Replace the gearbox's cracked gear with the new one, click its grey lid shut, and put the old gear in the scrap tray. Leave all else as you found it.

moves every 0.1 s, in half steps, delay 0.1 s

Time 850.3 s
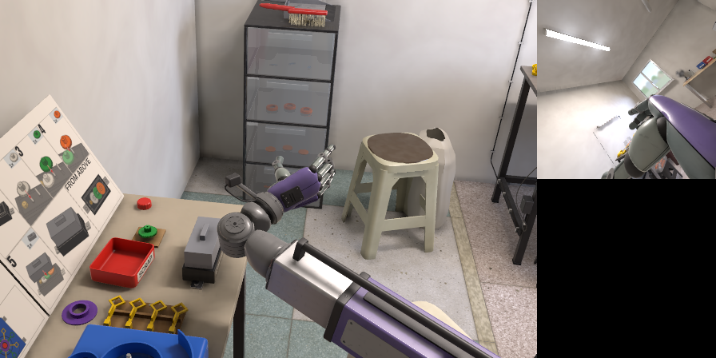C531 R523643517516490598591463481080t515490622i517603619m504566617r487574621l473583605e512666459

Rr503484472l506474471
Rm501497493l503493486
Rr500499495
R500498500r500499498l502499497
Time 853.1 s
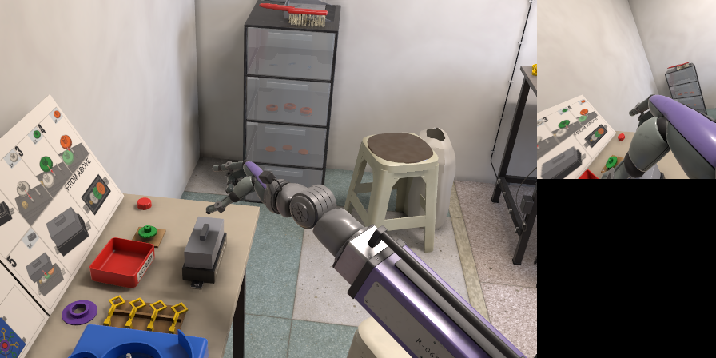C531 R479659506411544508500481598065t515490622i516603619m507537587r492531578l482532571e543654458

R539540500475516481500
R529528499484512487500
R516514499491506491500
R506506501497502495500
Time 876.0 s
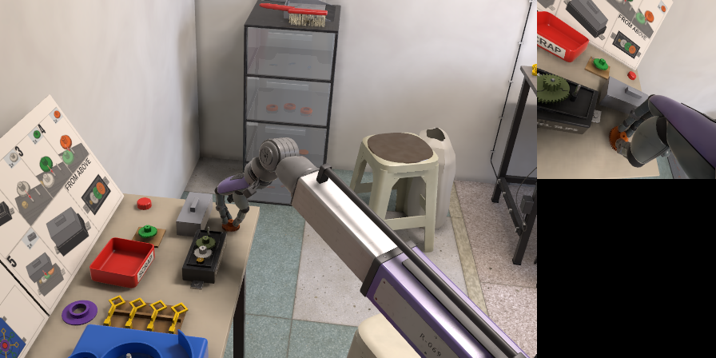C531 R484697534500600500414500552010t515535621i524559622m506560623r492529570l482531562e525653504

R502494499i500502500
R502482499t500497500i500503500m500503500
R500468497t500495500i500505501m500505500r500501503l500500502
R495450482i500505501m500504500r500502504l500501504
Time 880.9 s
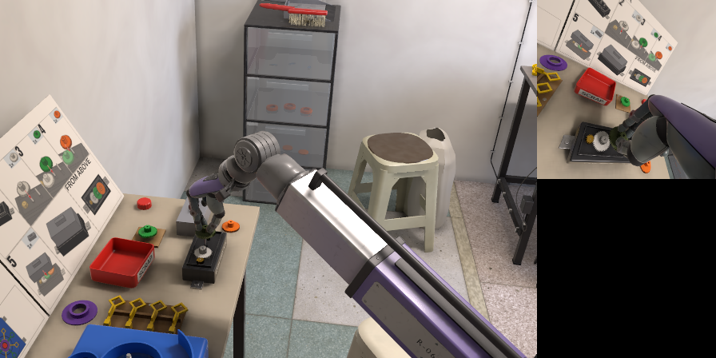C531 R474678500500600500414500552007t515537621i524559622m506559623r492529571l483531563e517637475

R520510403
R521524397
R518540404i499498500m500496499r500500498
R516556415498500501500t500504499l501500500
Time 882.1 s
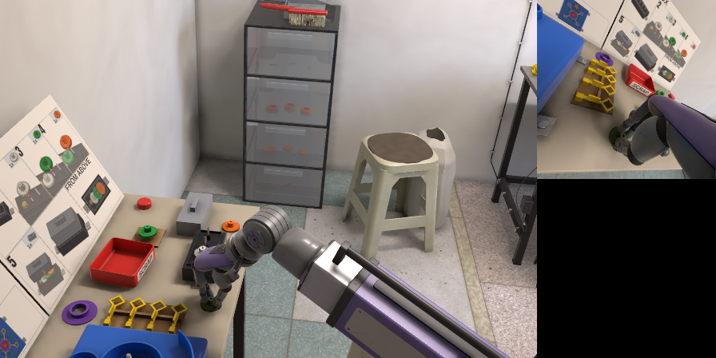C531 R479698469499600500414500552007t515536622i523558622m506558623r492529570l483531562e525655446

Rr500501501
Rr500501501
Ri499500500l501501502
Rt500502500m500499500
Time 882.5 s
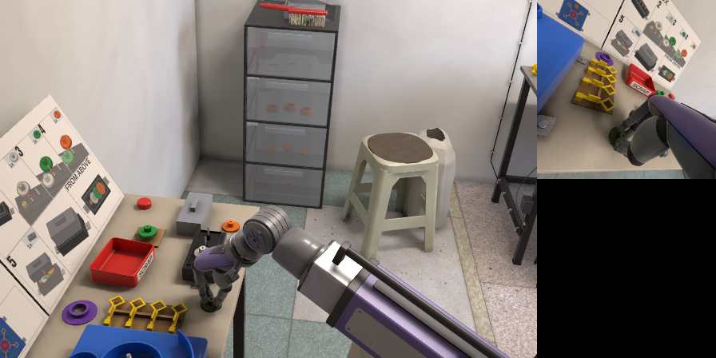C531 R479698470499600500414500552007t515536622i524559622m507558623r492530572l482531564e525655446

Rt500501500i501500500l501500500
R501496502t500499500i501500500m500501500l500499499
Ri500501500
R500496500
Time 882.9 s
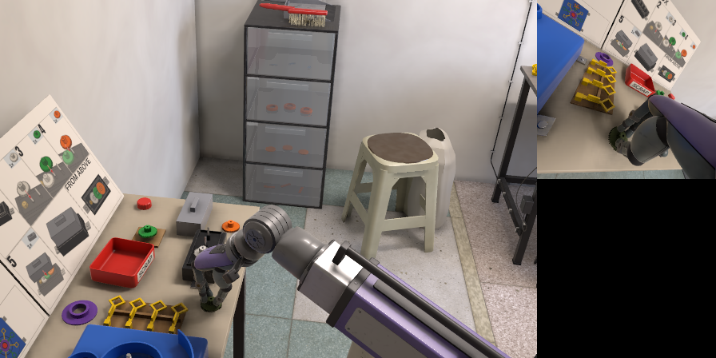C531 R479697470499600500414500552009t515535622i524559622m507559623r492530572l482531564e525655446

R502496499t500499500i500502501m500501500
R502494499t500497500i500504501m500503500
R503482500t500494500i500507501m500507500r500500502l500501502
R500468503r500501503
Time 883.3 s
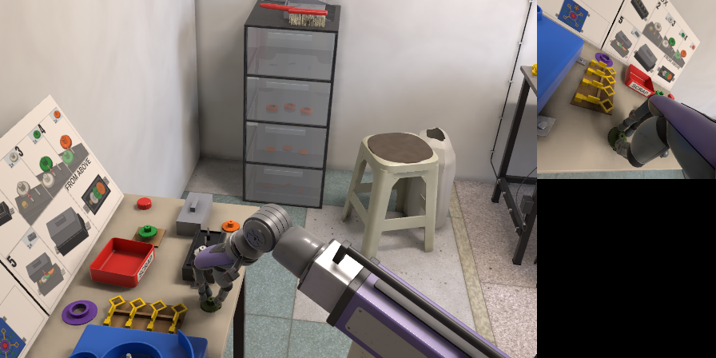C531 R479697470499600500414500552014t515533622i524562623m507562623r492530572l482530564e525654446

R490450514t500497500i500503500l501501504
R478440528r500501503l500501505
R461444552
R444454571r500500502
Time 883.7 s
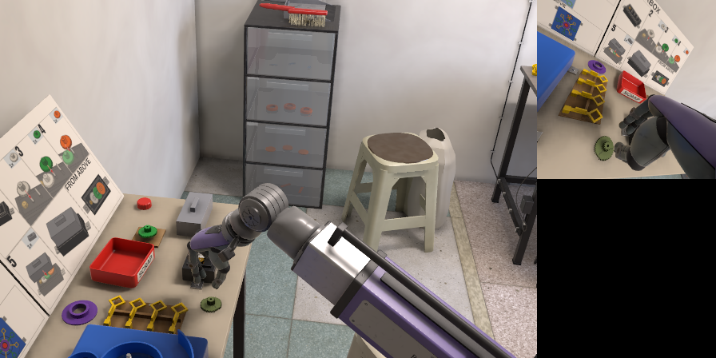C531 R476687473500600500414500552022t515529622i524566623m507567623r492532576l482531568e523647448

R435468585l500501502
R431478587
R431488590
R431494590
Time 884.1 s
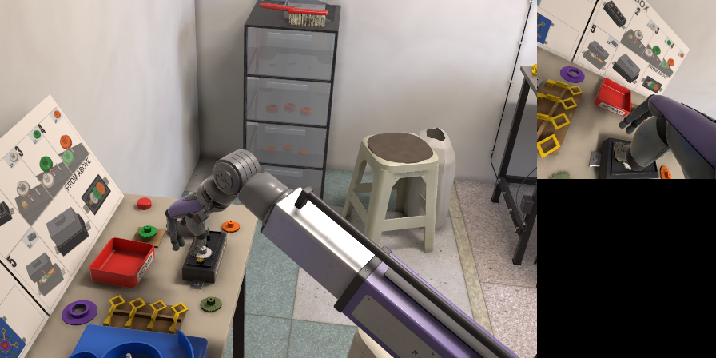C531 R463681490500600499414500552023t515529622i524567623m507567623r492532578l482532570e510640463

R429498591
R430504588
R433508586
R436510584
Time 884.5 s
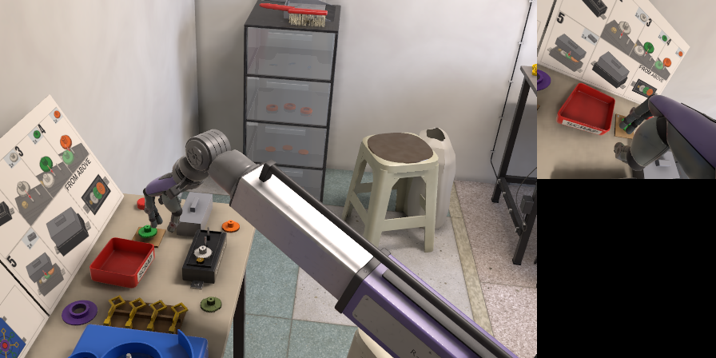C531 R449681508500600499414501552023t515529622i524567623m507567623r492532578l482532571e495638480

R449512567
R463514548
R480510527
R492506510
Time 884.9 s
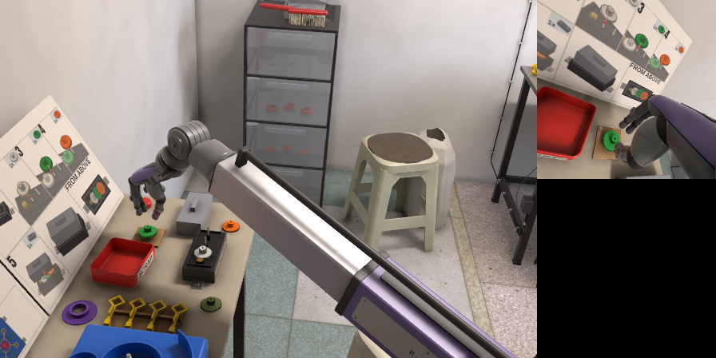C531 R439684520500600499414500552023t515529622i524567623m507567623r492532578l482532571e484640494

hold
R502500499
hold
hold
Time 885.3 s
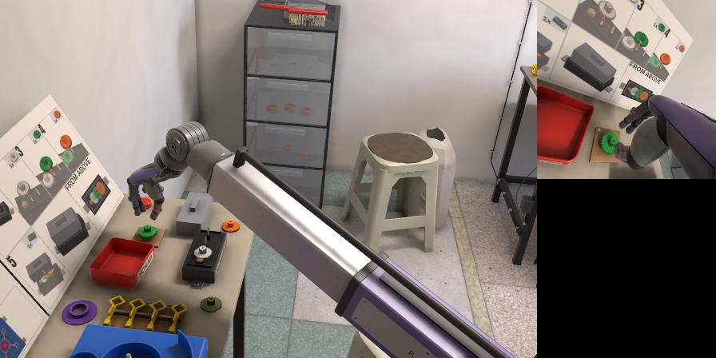C531 R439684521500600500414500552023t515529622i524567623m507567623r492532578l482532571e483641495

hold
R500508500
R500522500
R500532500
R500534500
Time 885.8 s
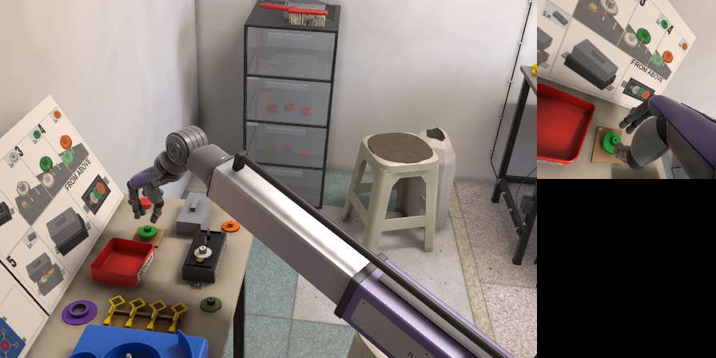C531 R438688521500600500414500552023t515529622i524567623m507567623r492532578l482532571e483643495

R503530500
R503524500
R502512499
R502504499
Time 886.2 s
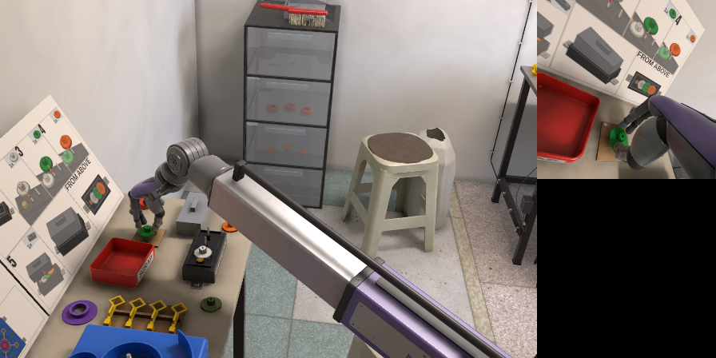C531 R438694521500600500414500552023t515529622i524567623m507567623r492532578l482532571e483649495

R502500499
Rt500502500i500498500m500497500
Rt500505500i500495500m500494500
Rt500505500i500495500m500494500
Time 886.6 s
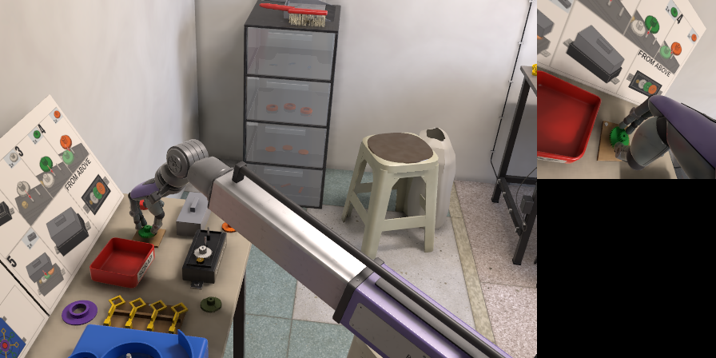C531 R438694521499600500414500552020t515530622i524565623m507565623r492532578l482532571e483650495

Rt500505500i500495499m500495500
Rt500501500i499500500m500499500
Rt501505498i499498499m499497498r500499498l501500499
Rt501505498m499496498r500499496l501499496
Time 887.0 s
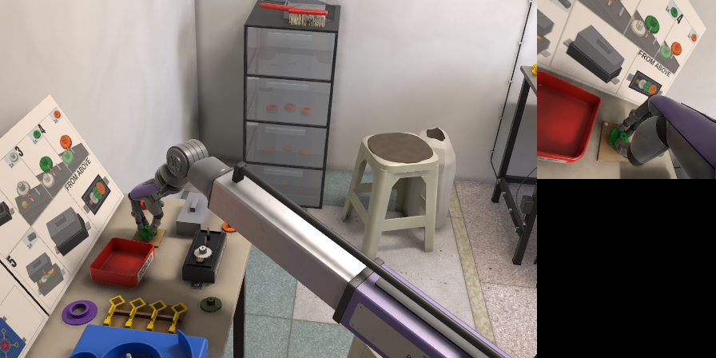C531 R438694521500600500414500552011t515534622i523561623m507560623r492532578l482532570e483650495

Ri500498500m500497499
Rt500501500r500499496l501499496
Rt499501500m500499500r500499496l501500497
Rr500499496
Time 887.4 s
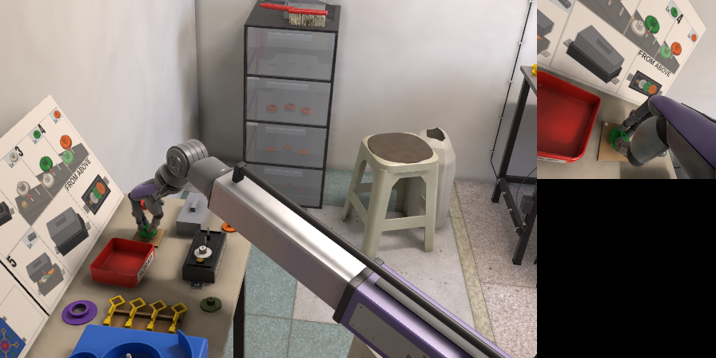C531 R438694521500600500414500552008t516536621i523560622m506558623r492530574l482531566e483650495

Rt499503499i500499500m500498499r500500497
R502490499m500497499
R502476499
R508462497t500503499i500499500
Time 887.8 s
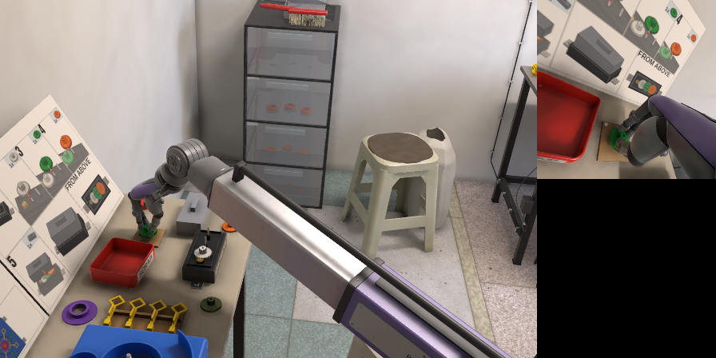C531 R438693521500600500414500552008t515536621i523559622m506558623r492530571l483531564e483649495

R519452492
R541448481
R566446469501500502500t500504499
R588450458
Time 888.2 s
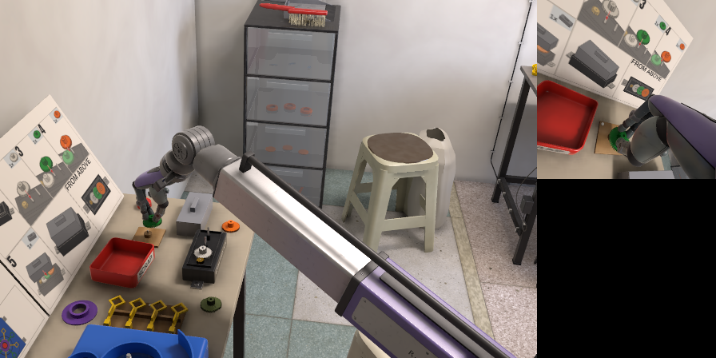C531 R443684519499600500414499552007t515536621i524559622m506558623r492530571l483531564e487642493

R599458453500500503500i500499500m500497499r500500498l501500500
R600470452t500505499i500498500l501500499
R599484453498500501500m500496499r500500497
R585502458498500501500l501500499
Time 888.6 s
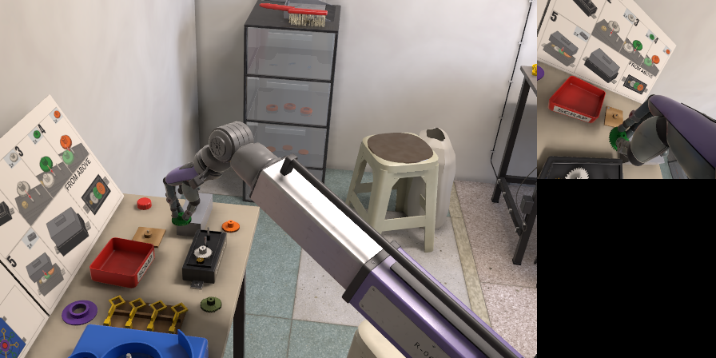C531 R462677510497600501414497552007t515537622i524559622m506558623r492530570l483531563e505636484

R561518469
R536524482t500504499m500497499
R517518493t500503499i500499500r499500500l500500502
R504508499t500502499m500498499r499500501l500500503
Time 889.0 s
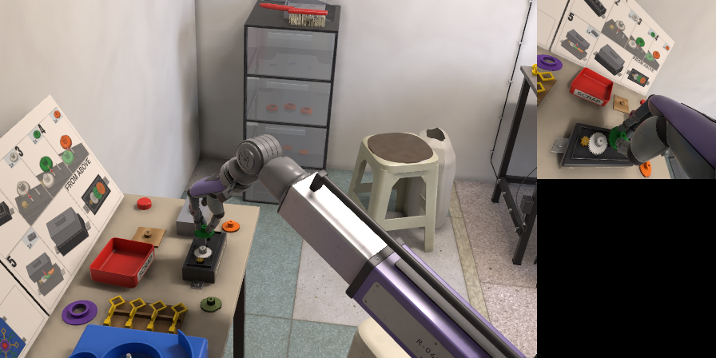C531 R473680504496600500415497552007t515536622i524558622m507558623r492530569l483531562e518640477

Ri499500500r499500503l500500504
Rt500501499r500500503l500501504
Rr500500502
Rt500504499
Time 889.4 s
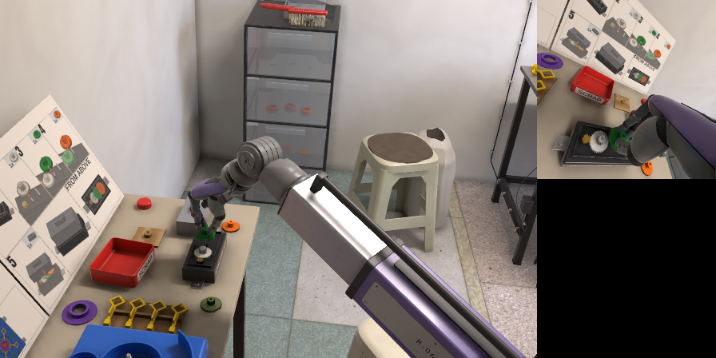C531 R473681504497600500415497552008t515535622i523559622m507558623r492530573l482531566e518640477

Rt501507498i500498500m500497499r500500498l501500500
Rr500500497l501500498
Rr500499496l501500497
Rm499496498r500499496
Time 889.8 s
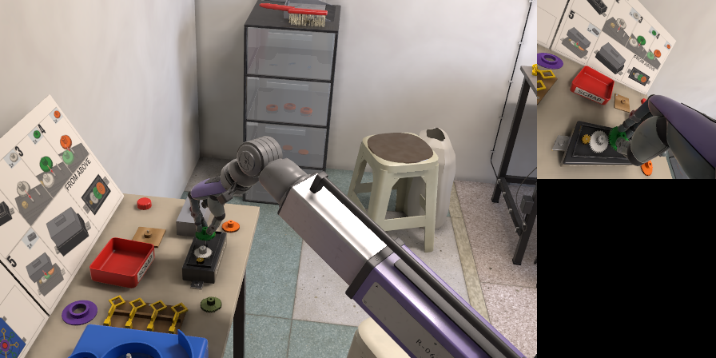C531 R473681504497600500415497552007t516537622i523559622m507558623r492530572l482531564e518640477

R502500499t500505499
R500504500
R501508502m500497499r500500498
R501512502t500504498
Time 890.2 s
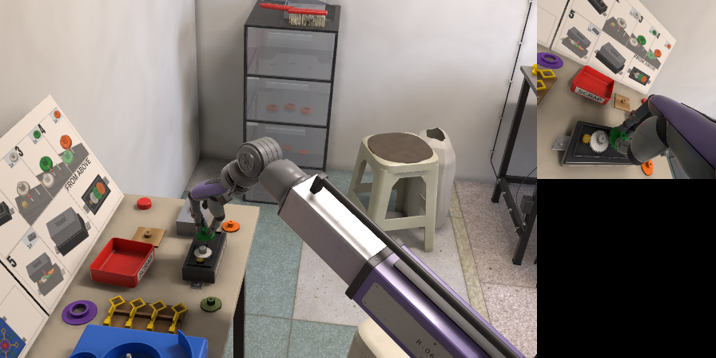C531 R473682504497600500415497552006t515537622i523559622m506557623r492529570l482531563e518641477

R500514500i500499500m500498500r500500499
R500514500t500503499r499500500l501500502
R502514499m500498499r499500501
R502514499501500502500
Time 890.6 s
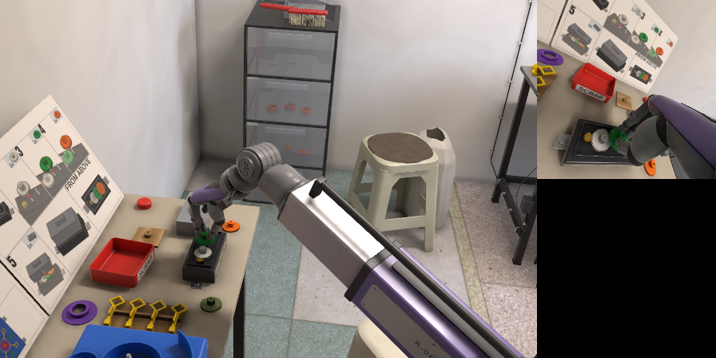C531 R473685505497600500415497552007t515536622i524559622m506557623r492529570l482531563e518643477

R502512499l501500502
R502508499t500503499r500501500
Rr500501501
R500500500
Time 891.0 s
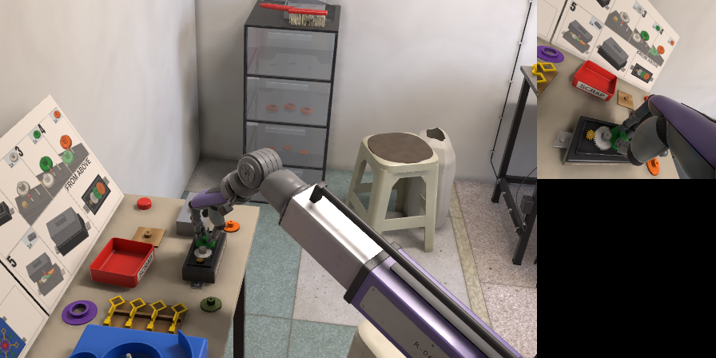C531 R473687504496600500415496552007t515536622i524559622m506557623r492530572l482531564e518646477

Rl501501502
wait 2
Rt500502500i500499500m500499500l501500500
Rt500501500i500501500m500500501l500500499
R502496499t500499500m500501500
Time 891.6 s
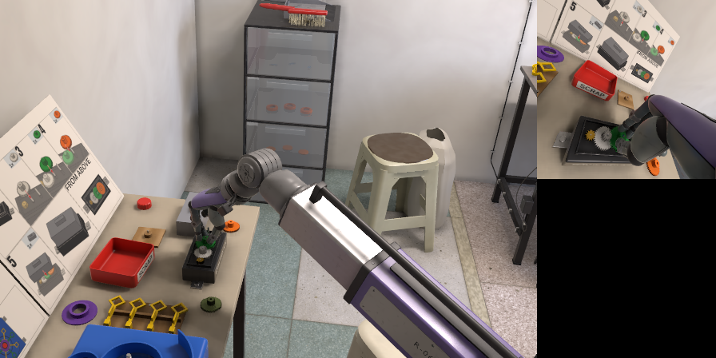C531 R473687504496600500415497552007t515536622i524558622m506557623r492531573l483531565e518646477

hold
R502494499t500499499i500501500m500501499
R500492500t500498500i500502501m500502500
R500484500t500495500i500505501m500505500r500500501l500500501
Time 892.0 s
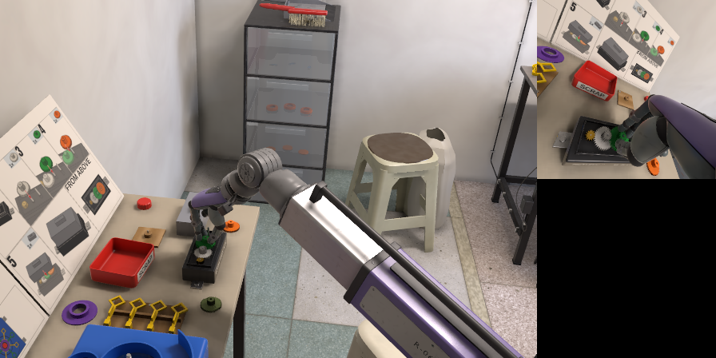C531 R473687504496600500415497552010t515534622i524560622m506559623r492530573l482531564e518646477

R503474500t500495500i500506501m500507500r500500502l500500503
R505464507r500501503l500500504
R509460516i500502500r500501503l500501504
R515472536500500497500r500501502
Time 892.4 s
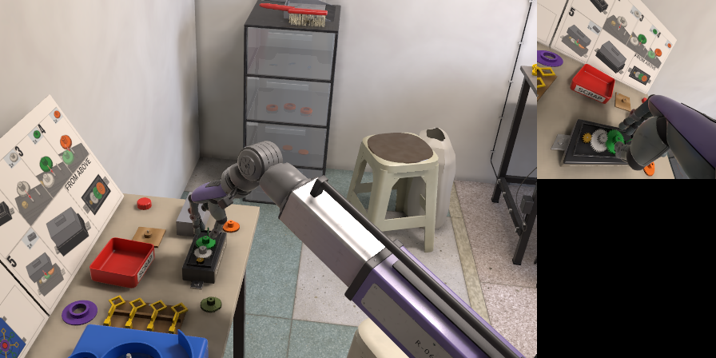C531 R473682505496600500415496552021t515530622i524565623m506565623r492531575l482531567e518642477

R522490556r500500502l500501502
R527510574
R532522585499500498500l500500501
R532530585
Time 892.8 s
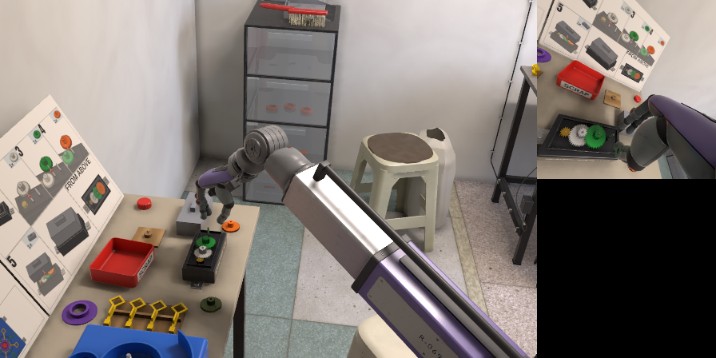C531 R477680515497600500414497552022t515529622i524566623m506566623r492531578l482532570e520639486

R531534579500500497500
R526530565l501500501
R520522547500500497500
R511512526
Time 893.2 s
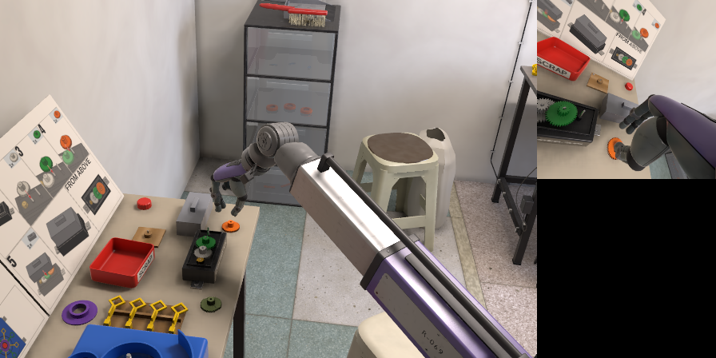C531 R483686531499600500414499552022t515529622i524566623m506566623r492531578l482532570e524644501

R506504513
hold
R502500499
hold
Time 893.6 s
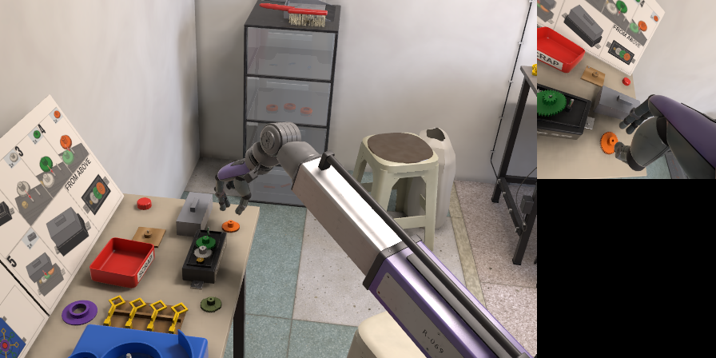C531 R484688534500600500414500552022t515529622i524566623m506566623r492531579l482532571e525645504

hold
hold
R499510498
R499522498
R499532498
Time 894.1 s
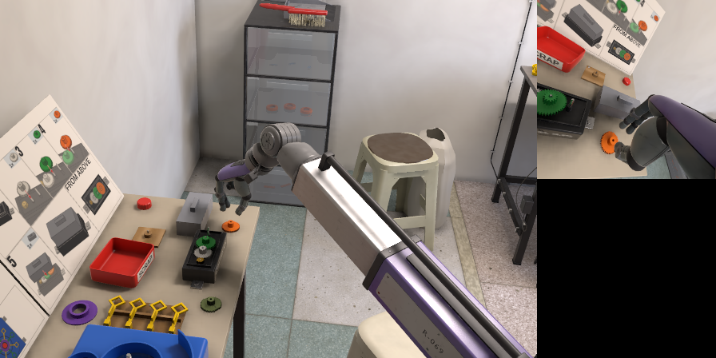C531 R484689534500600500414500552022t515529622i524566623m506566623r492531579l482532571e525646504

R500534497
R502530499
R502524499
R500514500
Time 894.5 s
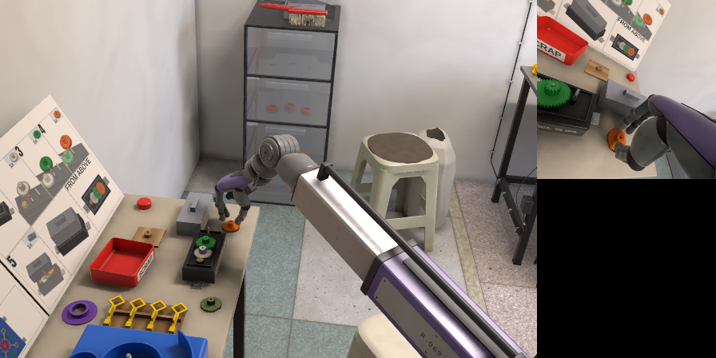C531 R484696534500600500414500552022t515529622i524566623m506566623r492531579l482532571e525652504

hold
R502500499
R502498499t500501500i500498500m500498500
Rt500505500i500494499m500495500
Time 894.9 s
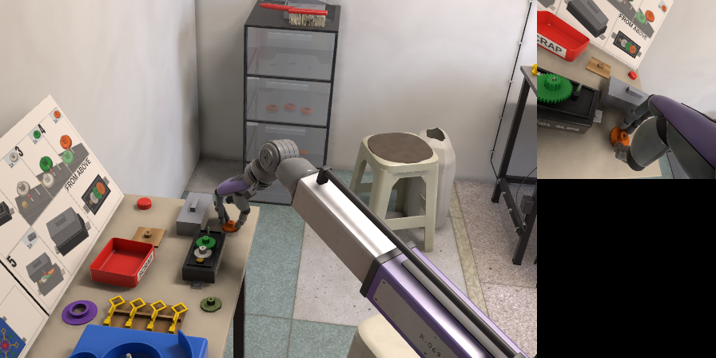C531 R484698534500600500414500552022t515529622i524566623m506566623r492531579l482532571e525654504

Rm500495500
Rt500504500i500496499m500495500
Rt500504500m500496500
hold
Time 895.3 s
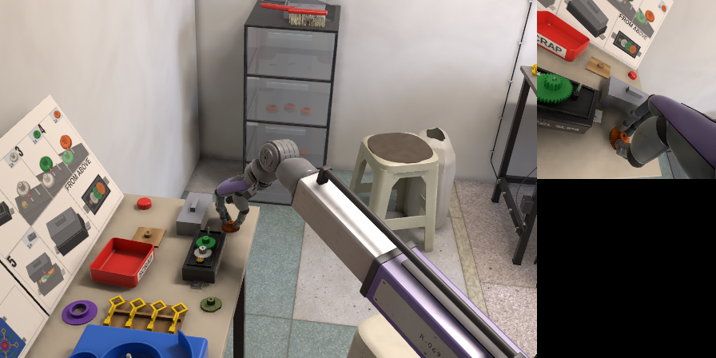C531 R484698534500600500414500552011t515534622i524560622m506560623r492531579l482532571e525654504

hold
Rt500499500
hold
Rt500504499i500503501m500497499r500500499l500500499
Rt500506498r500499496l501500497
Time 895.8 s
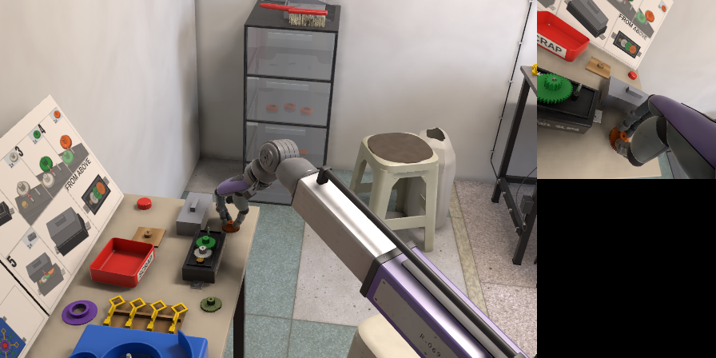C531 R484698534500600500414500552010t515534622i524560622m506559623r492531579l482532571e525654504

Rl501499497
Rt500504499i500499500m500496499r500499496l501499497
Rm500495498r500499496l501500497
Rr500499496
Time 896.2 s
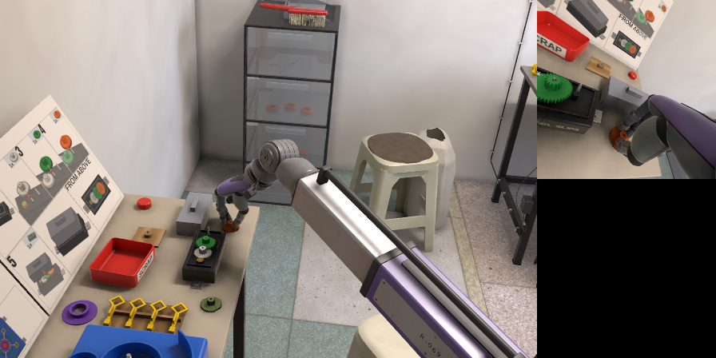C531 R484698534500600500414500552009t516537621i524562623m506559623r492530575l482531567e525654504

Rl501500498
R502492499
R502478499r500500498
R500460497
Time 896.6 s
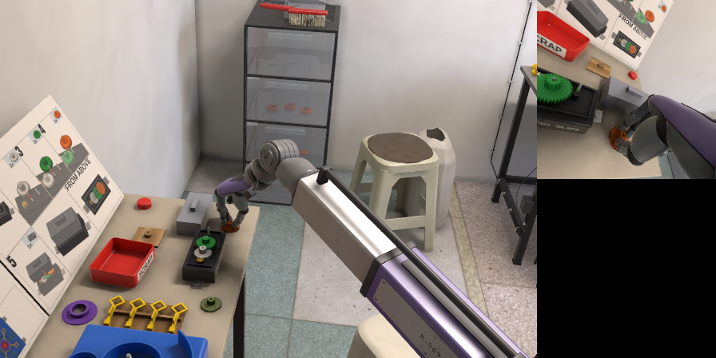C531 R484698534500600500414500552008t516536622i524561623m507558623r492530572l483531564e525653504

R497444492
R490432475
R481426452
R472436429
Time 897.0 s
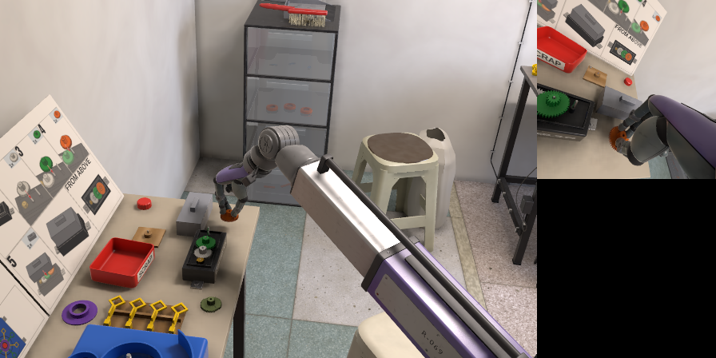C531 R483688532500600500414500552008t516536622i524561623m507558623r492530571l483531564e524645502

R464454413
R464476418
R469496431t499505499r499500498
R481504455t499506498i500499500r499500497l501500499
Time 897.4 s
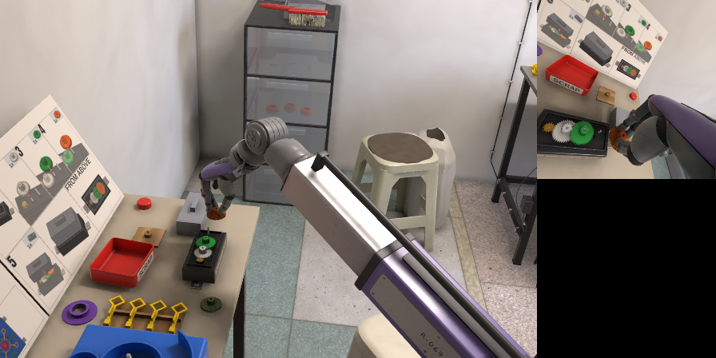C531 R476678517500600500414500552008t516536622i524561623m507558623r492530571l483531564e519637489

R491506477t499507498m500495498
R500504493r500500497l501500499
Rt500506498
hold
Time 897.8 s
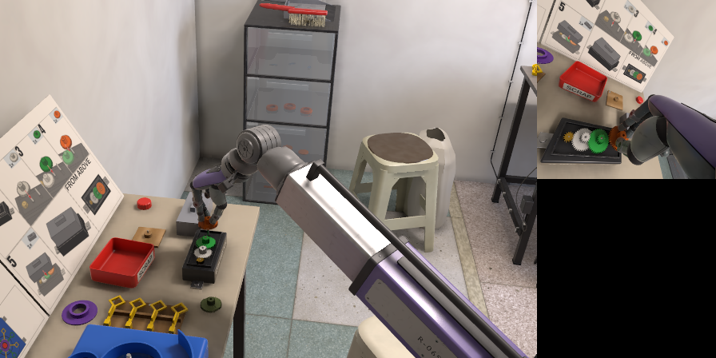C531 R474679511500600500414500552007t516537622i524561623m507558623r492529570l483531562e517638483

Rt499504499m499495499
Rm499496499r499500500l501500501
Rl501500502
Rt499503499i500501500r500500501
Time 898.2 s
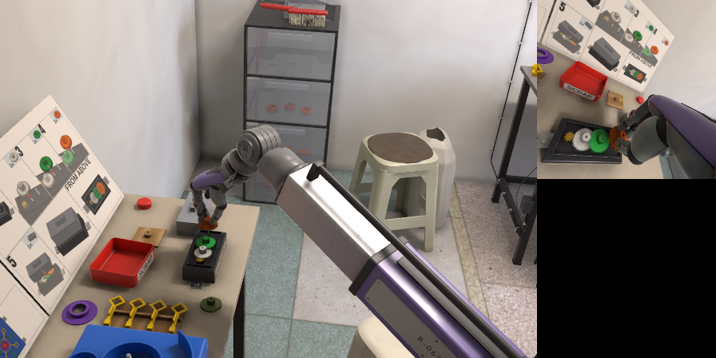C531 R474680511500600500414500552008t516537622i524561623m506558624r492529569l483531562e517638483

Rr500500501l501501503
Rt499502499m500497498r500501502l500501503
Ri500501500r500501502l500501504
R500502500503500500500m500497499r500501502
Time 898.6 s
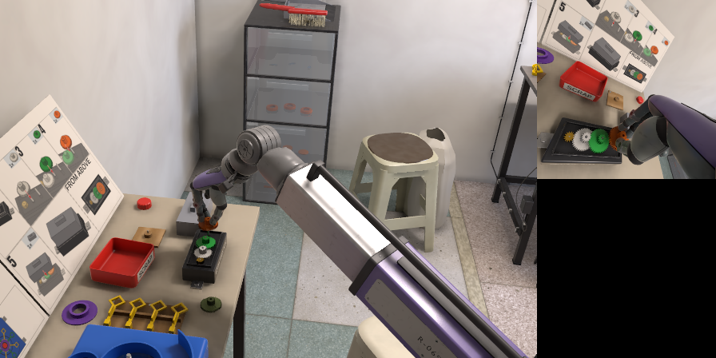C531 R474680511500600500414500552009t515536622i524561623m506558624r492530572l482531564e517638483

R501506502504500502500t499504499i500499500m500496499
R500512500504500502500t500506498m500495498r500499498l501500500
R502514499r500499496l501500498
R502514499i500499500
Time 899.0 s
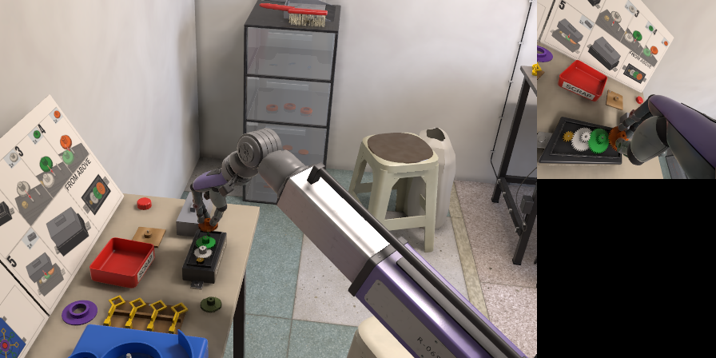C531 R474681511499600502414498552008t515536622i524561623m506558624r492531574l482531566e517640483

R503514500t499505499
R501516502t499504499
R500514500
R502510499m500496499
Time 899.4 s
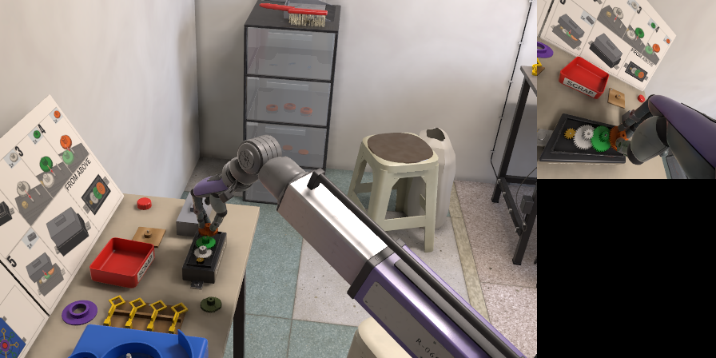C531 R474684511499600502414498552008t515536622i524561622m507558623r492530571l483531564e517643483

R502504499t499503499i500501500r499500500l501500501
Rm499497499r499500501l500500502
Rr500500502l500500503
Rt500502499i500501500r500500502
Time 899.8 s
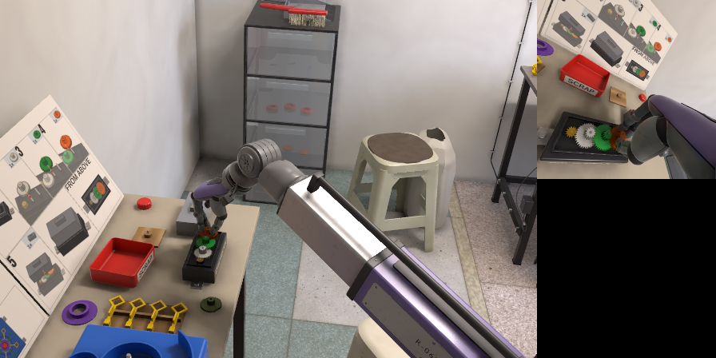C531 R474686511499600502414498552008t515536622i524561623m507558624r492530572l482531565e517644482

Rm500497499r500501502l501501503
hold
Rt500501500m500499499l500500501
Rt499500500m499500500r500499499l500499499
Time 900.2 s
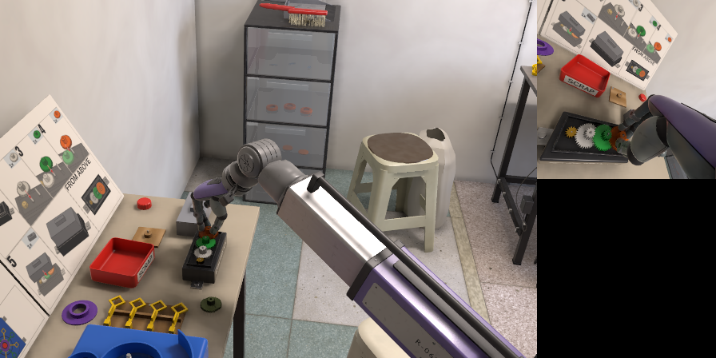C531 R474686511499600502414498552009t516536622i524562623m506558624r492531575l482531568e517644482

R502496499t500499500m500501500
R502494499i500501500m500501500l500500499
Rt500499500i500502500m500501500r500500499
R500496500t500499500m500502500
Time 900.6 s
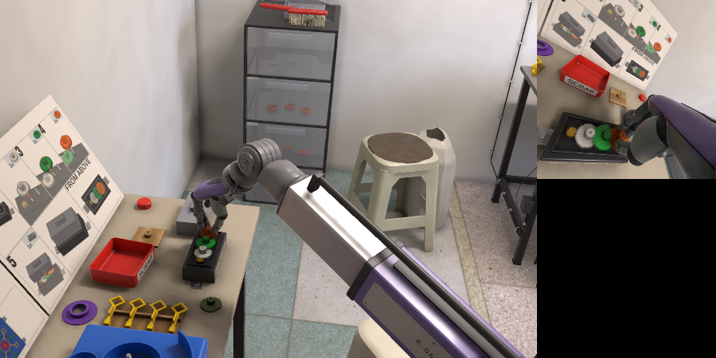C531 R474685511499600502414498552011t515535622i524562623m506559624r492530574l482531567e517644482

R500490500t500495500i500505500m500507500r500501501l500501502
R502478499497500500500t500495500i500505500m500507499r500501503
R500468497i500503500l501501502
R500460497497500500500i500499500l501501503
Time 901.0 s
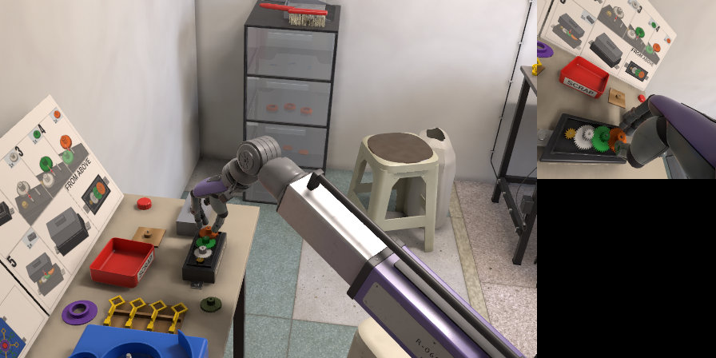C531 R474684511499600502414498552020t515531622i524567623m506565624r492531576l481531568e517642483

R500466500499500498500m501500500r500500501
R501478502
R500490500
R502496499
